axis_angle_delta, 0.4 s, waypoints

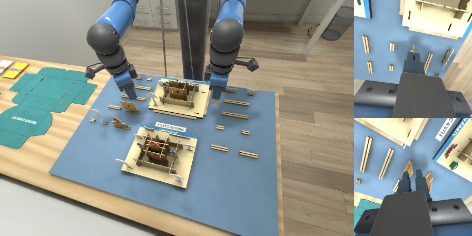R 530 -89 959, 1 1 -100, 77 64 1, 15. L 468 218 953, 0 0 -100, -100 0 0, 2. Base. Camera 858 225 1421, -48 -22 -85, -27 96 -9

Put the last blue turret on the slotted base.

right position: 5.2 -8.2 0.0; rotation: -0.01 0.00 -1.00 24.9
left position: -3.2 -6.6 0.0; rotation: -0.65 0.71 0.26 0.4; gripper: 0.0
base: 0.1 0.0 0.0
